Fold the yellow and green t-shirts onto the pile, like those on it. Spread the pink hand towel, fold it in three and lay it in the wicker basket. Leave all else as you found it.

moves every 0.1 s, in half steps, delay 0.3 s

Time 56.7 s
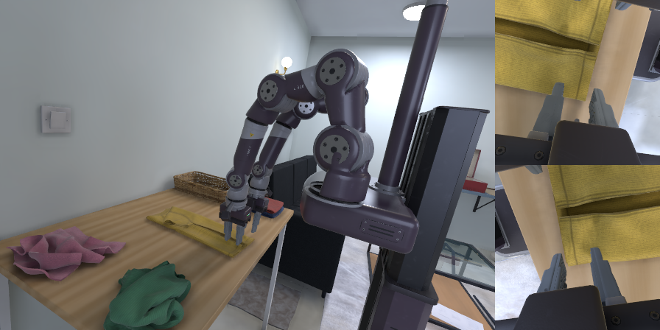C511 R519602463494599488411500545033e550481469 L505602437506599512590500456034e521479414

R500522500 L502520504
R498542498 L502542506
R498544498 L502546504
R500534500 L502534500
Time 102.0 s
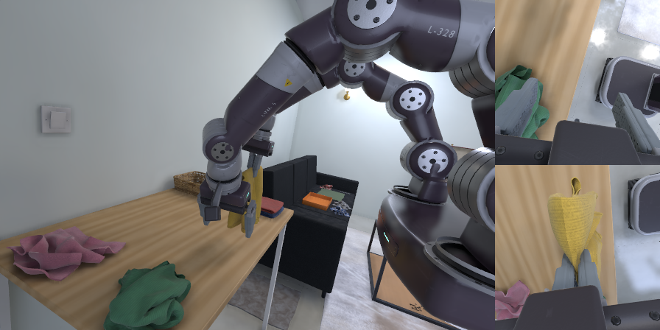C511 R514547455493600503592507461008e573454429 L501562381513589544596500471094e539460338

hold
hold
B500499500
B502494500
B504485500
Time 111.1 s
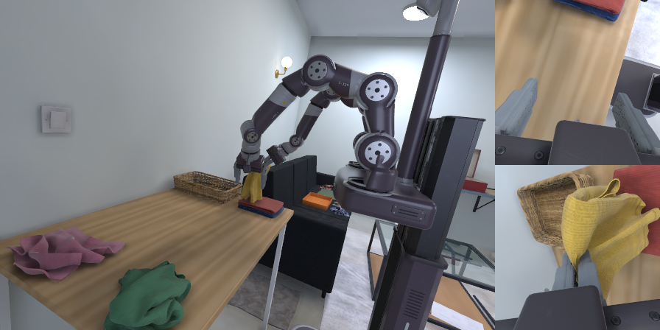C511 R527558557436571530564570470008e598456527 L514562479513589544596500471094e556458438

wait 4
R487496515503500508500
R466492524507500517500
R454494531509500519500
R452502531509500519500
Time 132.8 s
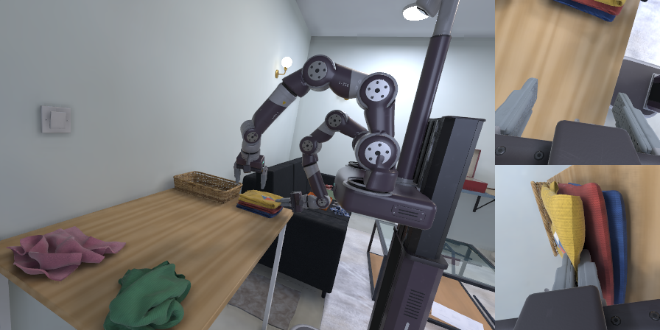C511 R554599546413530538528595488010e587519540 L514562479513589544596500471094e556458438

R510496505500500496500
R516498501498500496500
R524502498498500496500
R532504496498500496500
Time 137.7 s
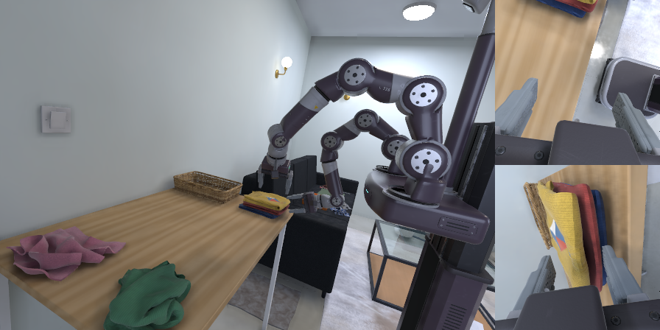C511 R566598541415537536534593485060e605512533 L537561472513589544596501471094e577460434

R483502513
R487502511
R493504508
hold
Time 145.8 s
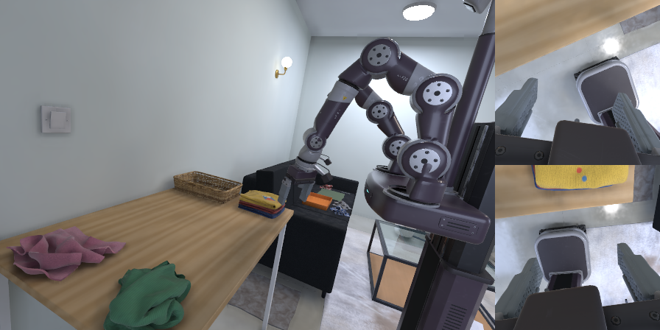C511 R579568530493600499527502596094e610449524 L552564452491598520582497557094e589446432

R505512492500456506500 L506498498496490498500
R505512490500460506500 L506496498496488498500
R503510492499462508500 L506496498496488500500
R503510490499462508500 L506496498496486500500
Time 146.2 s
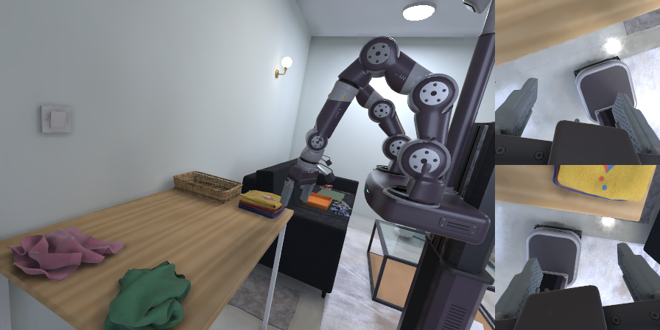C511 R577568528489599497502503600094e611449524 L553565450490598517578497562094e589445433

R503510490499462508500 L506496498496486498500
R503510490499462508500 L506496498496484498500
R501508492500464506500 L504496500496484498500
R499506492500464506500 L506496500496482498500
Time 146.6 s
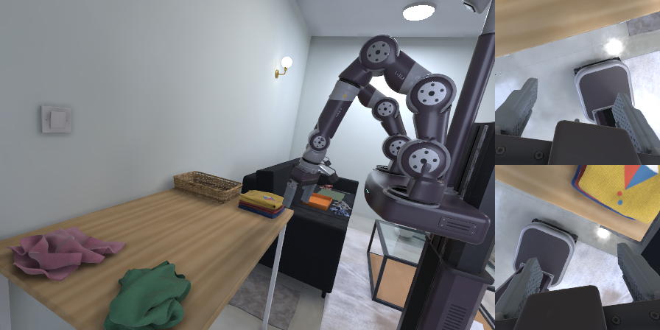C511 R576568525484599493476503597094e612450523 L555565449490598515574498567094e589444433

R499506492500468506500 L506496500496482496500
R504508496500482504500
hold
L499494508498490500500
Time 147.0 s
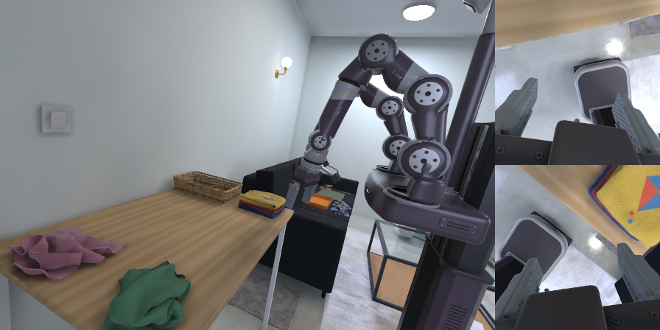C511 R574568523482598488451501587094e614451523 L556565447490599513569498572094e588443434

hold
hold
hold
hold
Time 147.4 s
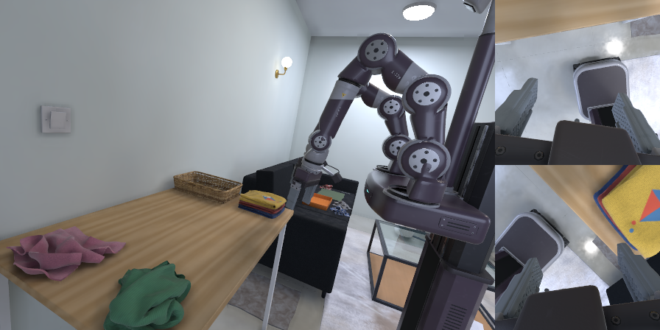C511 R574568522481597488447501585094e614451523 L556565447490599512569498573094e588443434

R508506501 L501494508
L501496508
R506506500
hold
hold
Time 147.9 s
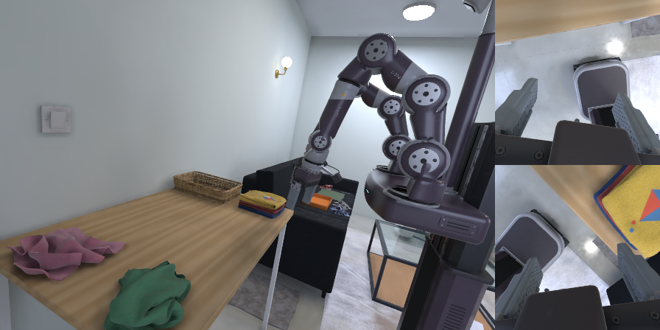C511 R574568522481597488447501585094e614451523 L556565447490599512569498573094e588443434

R506506504 L499494508498488498500
B501503500
B502509500
B504518500
L498494504 B506526500
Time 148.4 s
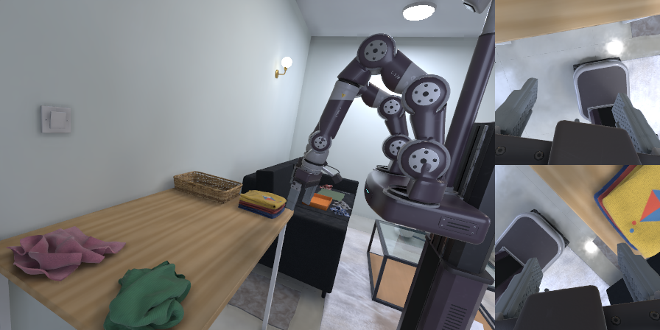C511 R574568522481597488447501585094e614451522 L556566447490599512568498573094e587444434

B509535500
L498496504498494500500 B510542500
B512549500
B513555499
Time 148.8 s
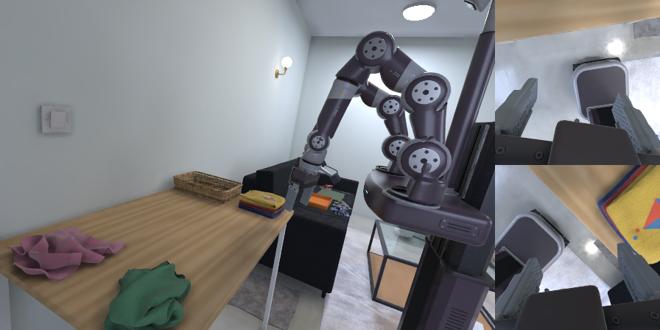C511 R569568515481597488447501585094e608451514 L551565440490599512567498574094e581444425

L504492504498496500500 B514560499
B515564499
R509494481 L503490486500506502500 B516566500
R492496471 L490502475502506500500 B517570500
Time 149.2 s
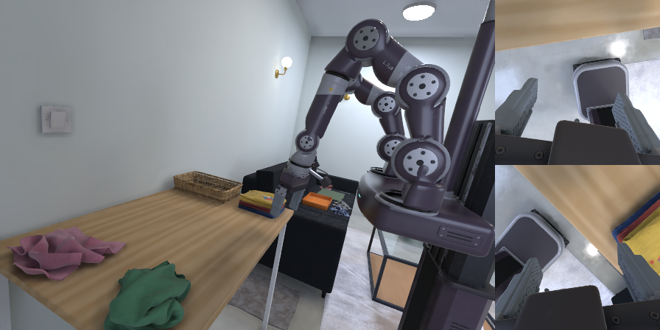C511 R555569500481597487447501585094e594450494 L537566424490599511566498575094e568443406

R479500478502500500500 L479510478500504498500 B518573501
R484498495 L489508491 B519573500
L502504498 B518571500
L510500503498500502500 B517569500
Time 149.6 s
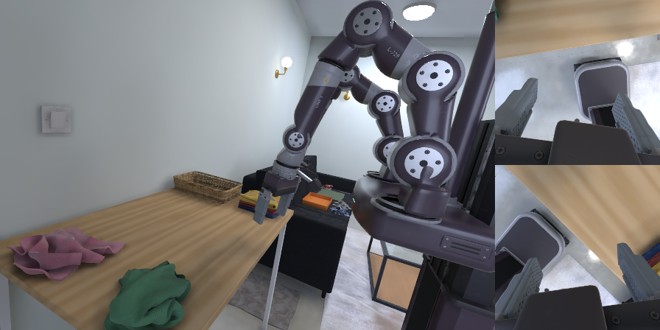C511 R540568475481597488447500585094e575450467 L522565400489599511568500573094e550444379

L510496503 B516566500
B515561500
B514556500
B513551500
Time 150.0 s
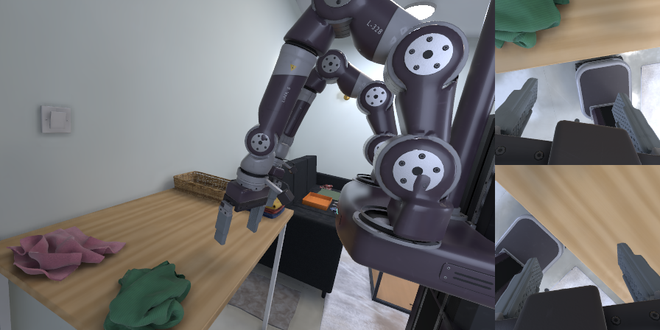C511 R521568451480597488448500585094e558449443 L503566375490599509568500573094e531444356

B511545500
B509537500
B507529500
B505520500
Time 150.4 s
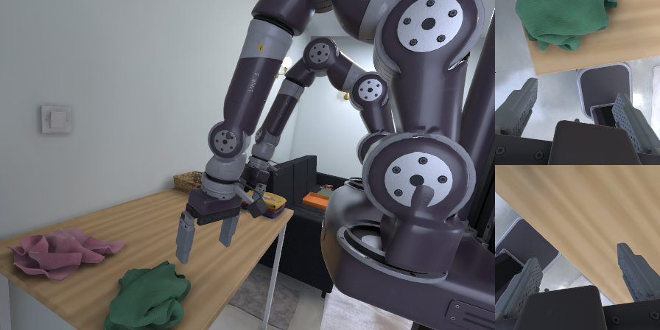C511 R506568431481597488448500585094e544449426 L488566356490599510568500573094e518444338

B503512500
hold
hold
hold
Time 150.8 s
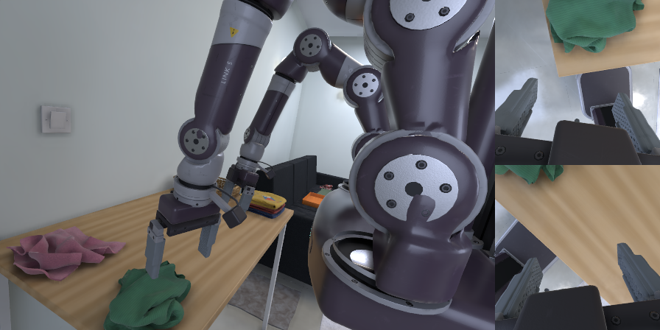C511 R500568422480597488448500585094e539449418 L482566347490599510568500573094e512444330

hold
hold
hold
hold
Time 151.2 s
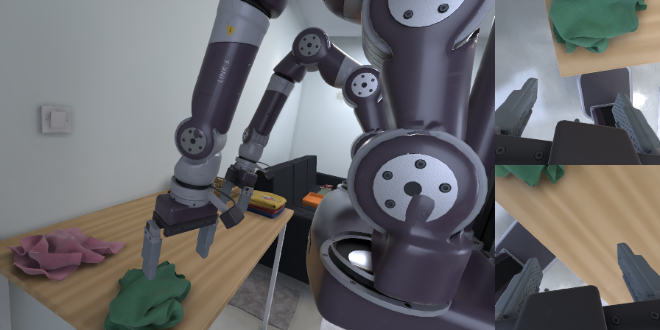C511 R500568422480597487448500585094e539449418 L482566347490599509568500573094e512444330

hold
R483518479500498500500
R465540457500494500500
R456550447500494502500
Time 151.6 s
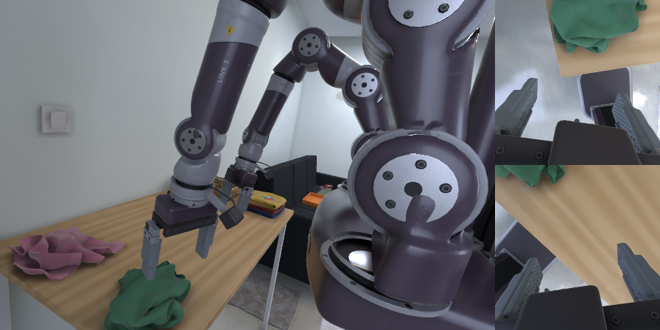C511 R499568422480597488448500585094e538449418 L481566347490599509568500573094e512444330

R454548447500494502500
R456546445500494502500
R456548445500494502500
R456548447500494502500
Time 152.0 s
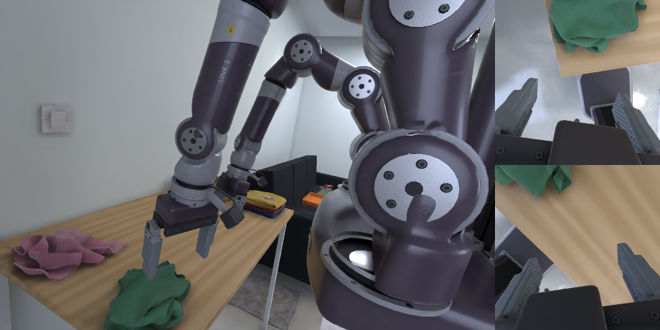C511 R492576414481597487445500583094e529458413 L481566347490599509568500573094e512444330

R457544451498494502500
R472528468498496502500
hold
R498498498
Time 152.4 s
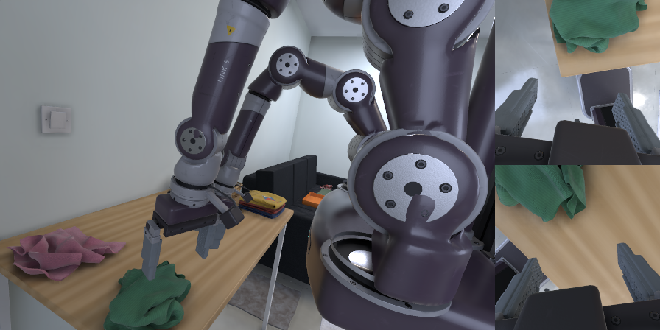C511 R483587403481597486441500581094e521468406 L482566347490599509568500573094e512444330

R502496500500500502500
R502498500
hold
hold
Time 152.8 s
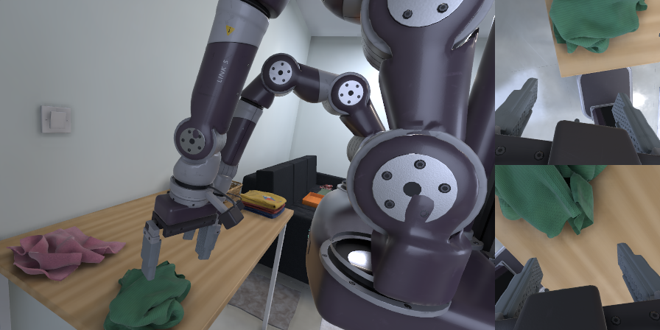C511 R480589400481597485440500580094e520470405 L482566347490599509568500573094e512444330

hold
R502496500
R502496498
hold
hold
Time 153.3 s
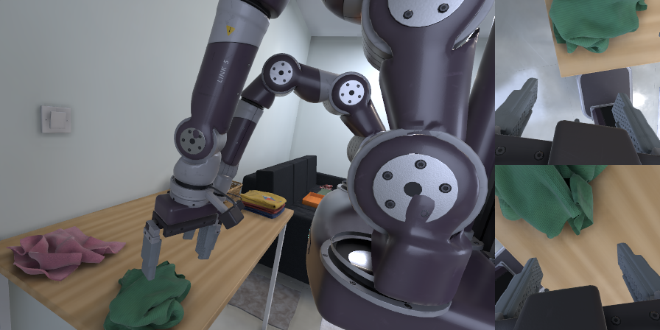C511 R480589400481597485440500580094e520470405 L481566347490599509568500573094e512444330

R502498500
hold
R503502490502492498496
R502510474508478495500
R501516462513468491496
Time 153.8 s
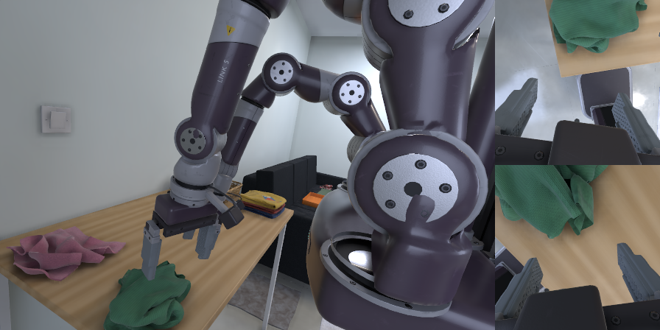C511 R480589400480597485440500580094e520469405 L481566347490599509568500573094e512444330

R501516456513464489500
R501516456513464489496
R501516456513464491500
R503516458513464491496
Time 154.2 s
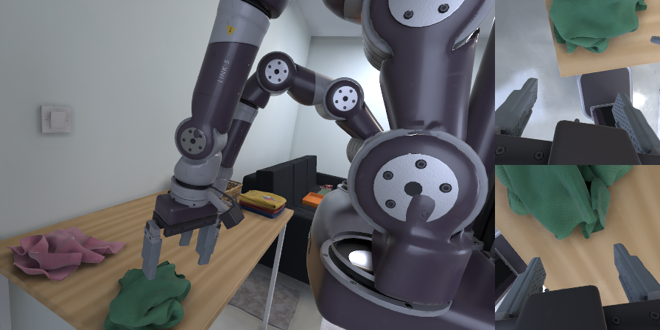C511 R480592393489599489425499566086e515471399 L481566347490599509568500573094e512444330

R503516458513464491500
R502528468511472493496
R501548484506486496500
R502558496502496500496
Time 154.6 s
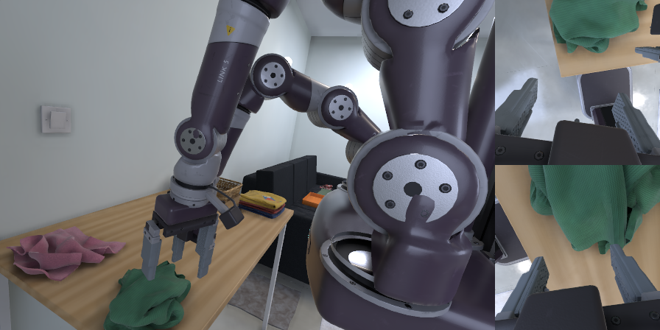C511 R480596385498600497411499545078e512476389 L482566347490599509568500573094e512444330

R502556502
R502546502498500500496
R502536500
R502524500500500502496
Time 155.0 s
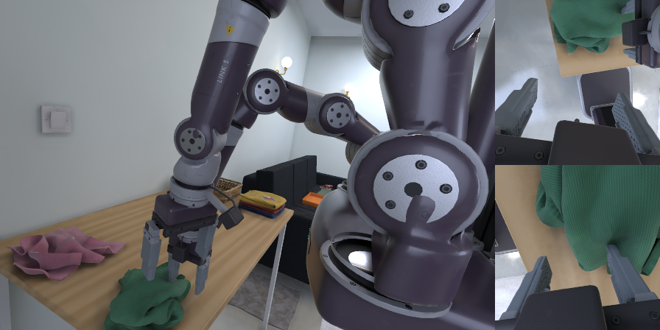C511 R480607382500600500408500539070e509486386 L481566347490599509568500573094e512444330

hold
R506506500500500500496
R504506500
R506504500500500498496
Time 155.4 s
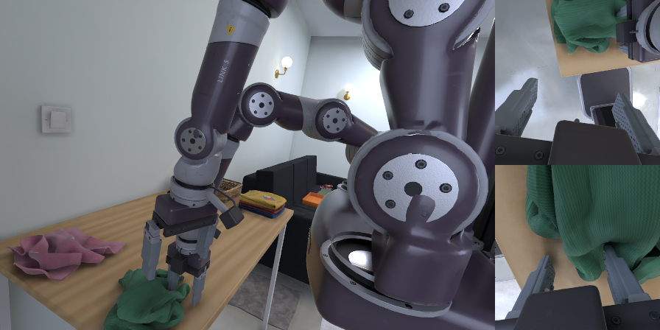C511 R480611383499600500408499539062e508490386 L482566347490599509568500573094e512444330

hold
R506504500500500496496
hold
R506506500498500498496
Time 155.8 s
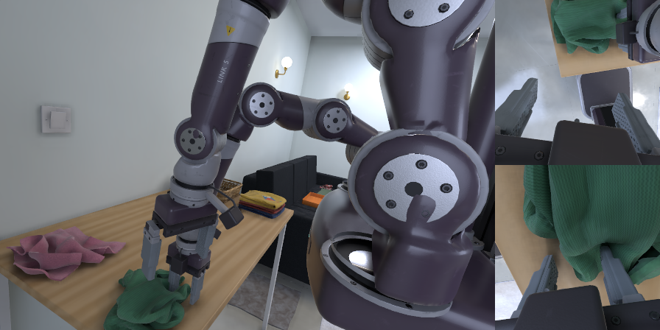C511 R480611383498600500408498539054e508490386 L481566347490599509568500573094e512444330

hold
R508504501500500498495
R508504501500500496500
hold
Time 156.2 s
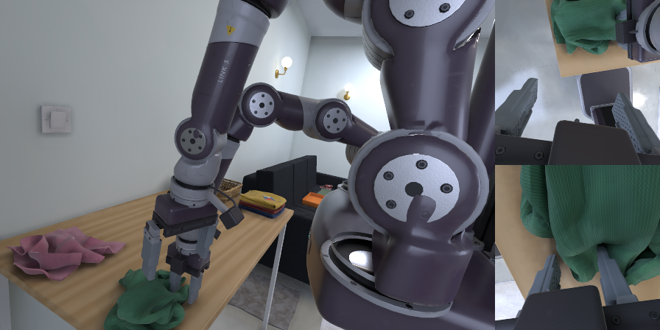C511 R480612382498600500408499539047e508490386 L482566347490599509568500573094e512444330

hold
hold
hold
hold
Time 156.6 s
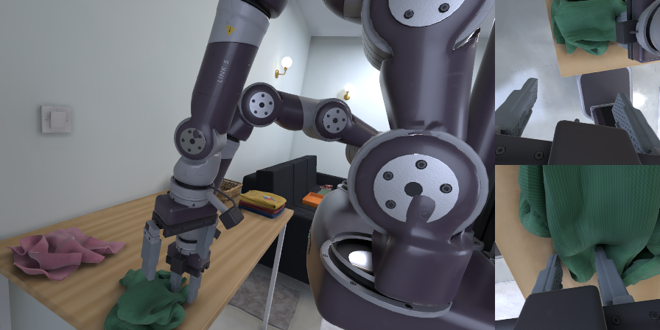C511 R480611382499600500408499539042e508490386 L481566347490599509568500573094e512444330

R508506501500500498493
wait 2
R508504501500500496493
hold
R506506500500500498493
hold
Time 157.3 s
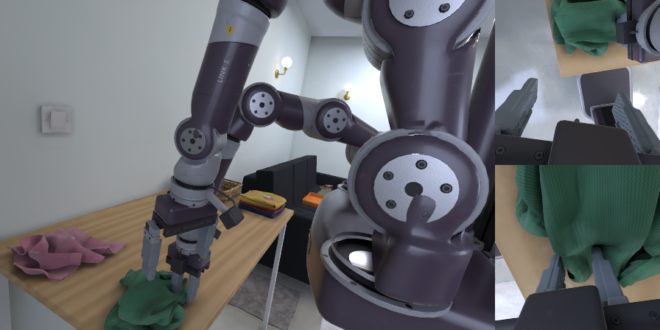C511 R480611382499600500408499539029e508490386 L481566347490599509568500573094e512444330

R508506501500500498493
hold
R506506500500500496494
hold
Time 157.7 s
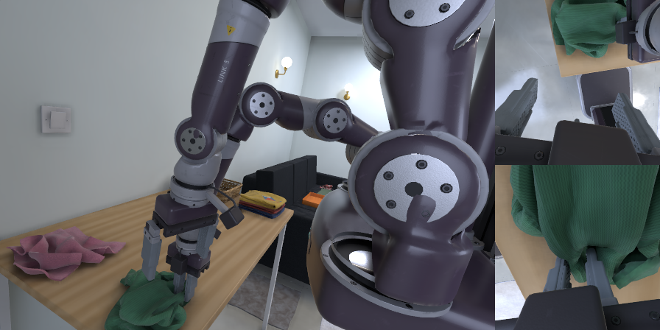C511 R480611382498600500408499539017e508490386 L482566347490599509568500573094e512444330

R508506501498500498496
hold
R506506500500500498497
hold
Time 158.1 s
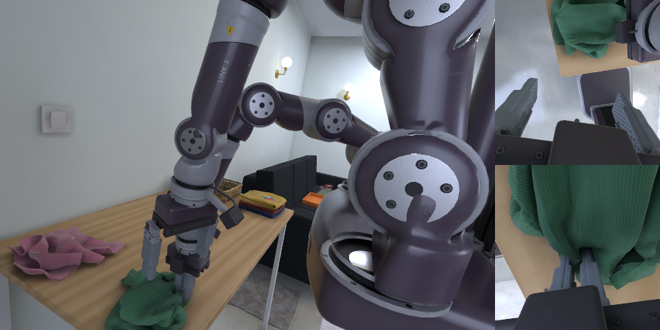C511 R480611382499600500408499539009e508490386 L482566347490599509568500573094e512444330

hold
hold
R506506500500500500497
hold
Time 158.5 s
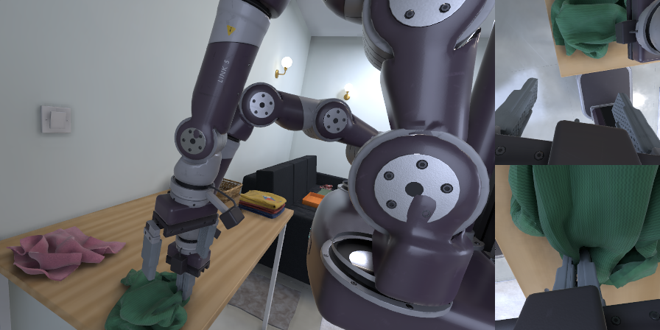C511 R480611382500600500408500539007e508490386 L482566347490599509568500573094e512444330

hold
hold
hold
R506506500500500498504
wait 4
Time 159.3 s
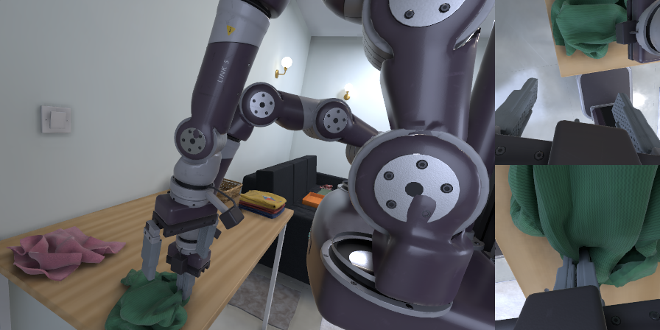C511 R480611382499600500408499539006e508490386 L481566347490599509568500573094e512444330

hold
R506488502 L500502506504512502500
R508468507 L495508514508524503500
R507444515 L495508516510528503500
R506424527 L497508514510528503500
R509414541 L497508514508530505500
R514414555 L495508516508530505500
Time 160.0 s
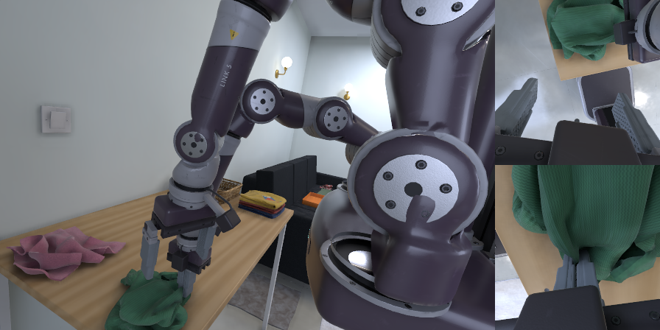C511 R481607383500600500408500539006e510484387 L480567348490599514576499565094e514448328

R517418565 L495508518510530503500
R517422571 L495508516510530503500
R520424578 L497508514510528505500
R524426582 L497508514508528505500
